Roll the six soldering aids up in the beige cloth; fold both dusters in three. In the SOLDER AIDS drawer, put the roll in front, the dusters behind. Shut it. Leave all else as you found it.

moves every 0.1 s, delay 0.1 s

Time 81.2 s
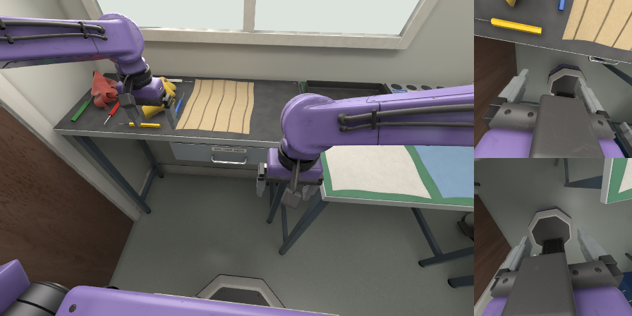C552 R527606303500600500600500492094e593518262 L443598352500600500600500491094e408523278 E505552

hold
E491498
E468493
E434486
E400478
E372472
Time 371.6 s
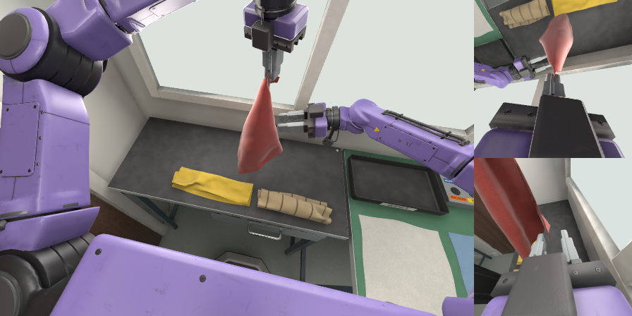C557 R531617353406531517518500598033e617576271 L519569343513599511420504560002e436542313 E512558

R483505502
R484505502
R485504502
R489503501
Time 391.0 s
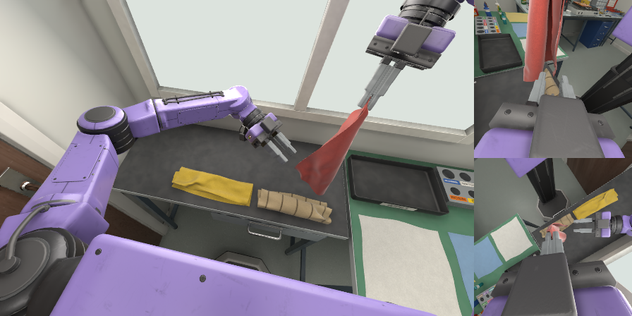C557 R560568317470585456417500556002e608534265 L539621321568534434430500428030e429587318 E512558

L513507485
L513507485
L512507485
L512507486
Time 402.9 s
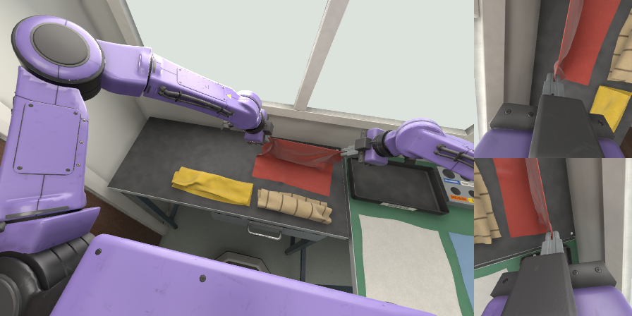C557 R590640340478588541520463591002e632563244 L525640354537588529481538409002e439545315 E512558

R506521522509501496500 L505520522509499499500
R505521522509501496500 L504521521509499500500e516513505
R505521522509501497500 L504521521509500499500
R504520522509501497500 L504521522509499499500
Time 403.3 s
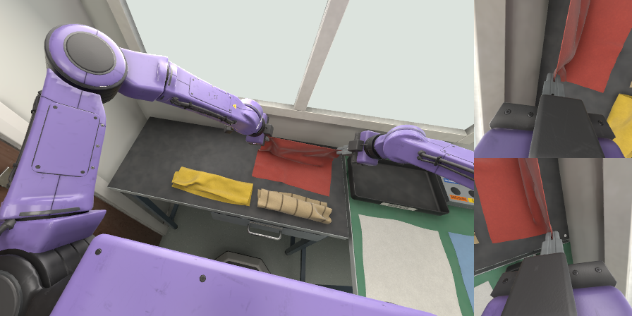C557 R591648348482585550519453586002e630564250 L527648362537585538482547414002e445549316 E512558

R504519520508500497500e496510513 L504520521509499499500
R504514514506500498500e497510510 L503514516507499499500
R502508508
L501502503
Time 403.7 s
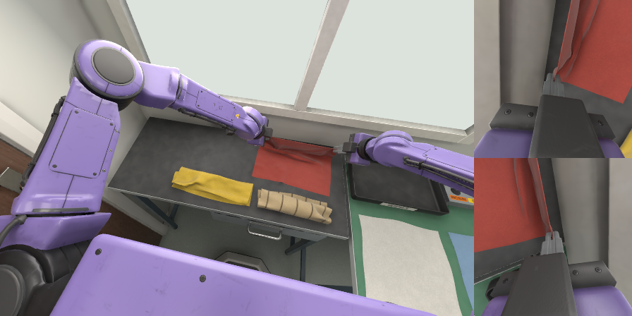C557 R592653352483582555518448583002e629567253 L528653366537582544483553417002e447554318 E512558

hold
R500499500
hold
hold
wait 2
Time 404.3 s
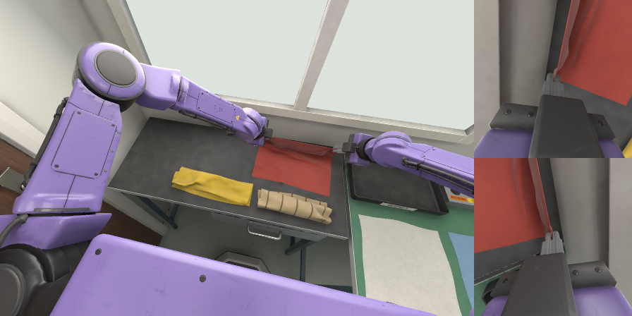C557 R592653352483582555518447583002e629567253 L528653366538581544483553417002e447554318 E512558

hold
R499505499502500499500 L499504501502500500500
R498509498503501498500 L498509502504500500500
R497514496504501497500 L497514502505500500500
R496515496505501497500 L497515502505500500500
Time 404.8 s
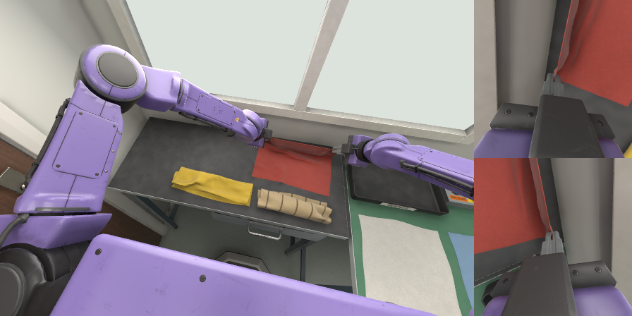C557 R592655352485581557518445582002e629568254 L527655367537580547483555419002e447556318 E512558

R496515495505501497500 L497515500505500500500
R496514493505501498500 L497514499505500500500
R496512490505501498500 L497513496505500500500
R496510488504501498500 L497511493505499500500
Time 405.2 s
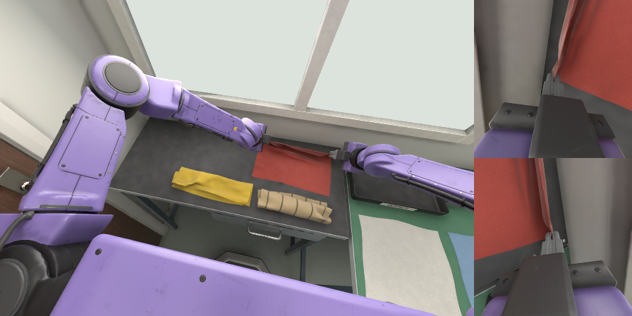C557 R591660349488578562517440578002e629572252 L527660366537578551483560422002e446562320 E512558

R496508486504501498500 L497509491505499500500
R497507486504501497500 L498509489504499501500
R497507486504501497500 L498508489504499501500
R497507486504501498500 L498508489504499501500
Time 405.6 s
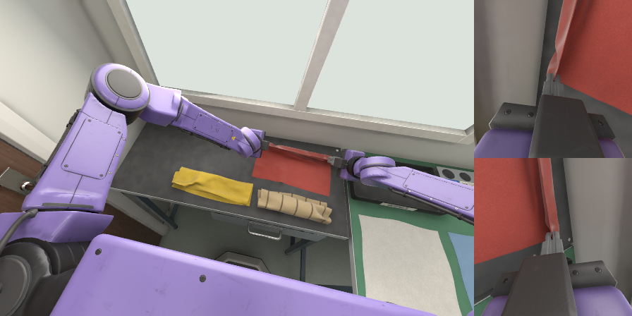C557 R590662345490576565516437576002e631576249 L526663364536576555483563424002e445565320 E512558

R497508486503501498500 L498507489504499500500
R497507486503501499500 L497506489
R496507487 L497506488503499500500
R497507487502501499500 L497506488
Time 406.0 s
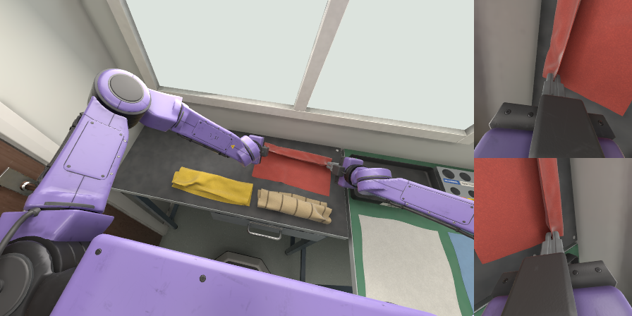C557 R589665341492574567516434574002e632579245 L525665360535574558484565426002e444568320 E512558

R496507487502501499500 L498506488503499500500
R497506487 L498505489
R498504490501500499500 L498504492
R499502495 L499502495
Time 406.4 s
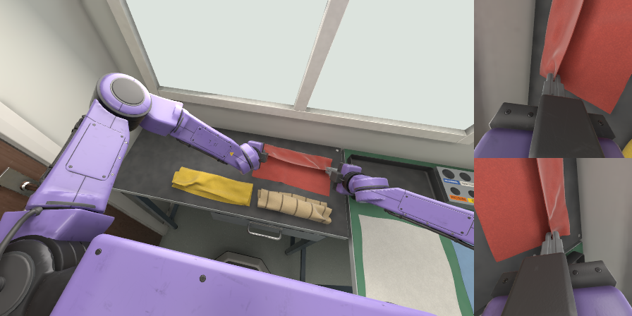C557 R588667337494573568516433573002e633580243 L524667357535572560484567428002e443570321 E512558

hold
hold
hold
hold
R500498500500500500514 L500499500500500500514
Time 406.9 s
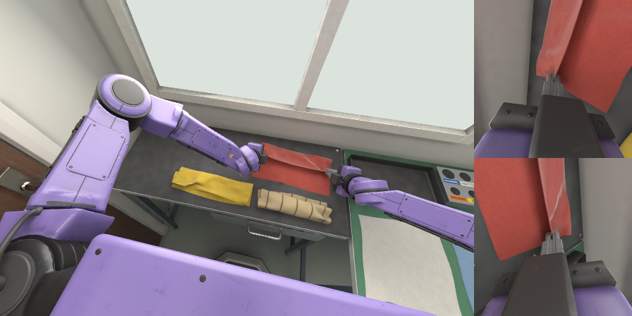C557 R588667337494573568515433573002e633581242 L524667356535572560484567428002e443570321 E512558

L499498500
R500498500
hold
L500500500
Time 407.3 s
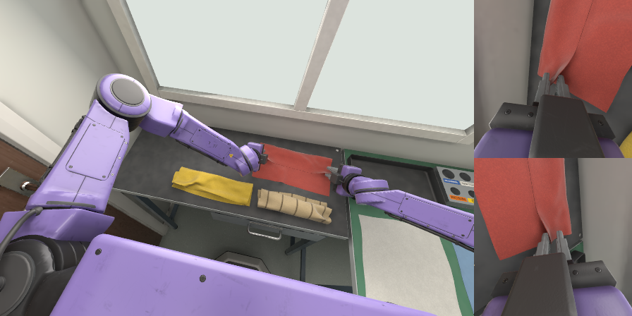C557 R588667337494573568515433573016e633580242 L524666356535572560484567428016e443570321 E512558

R500499499 L500499499
R501496494499501500500 L497497496499499502500
R502493489497501499500 L493493492497499503500
R504490486495502499500 L490490489495498504500
R505488486493502499505 L489488489494498504505
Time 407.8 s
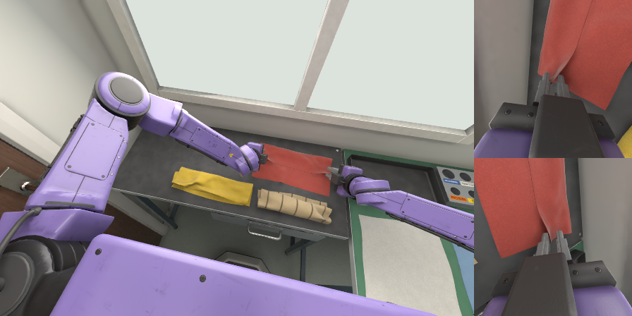C557 R588665335494574567516434574016e633579240 L523665355533574559484566426016e443567320 E512558

R503487493490503499500 L493487495493497506500
R502486502487504498505 L498487502491496507505
R500486511484504497500 L504486508489496509500
R500486516483504497504 L507487513488496509504
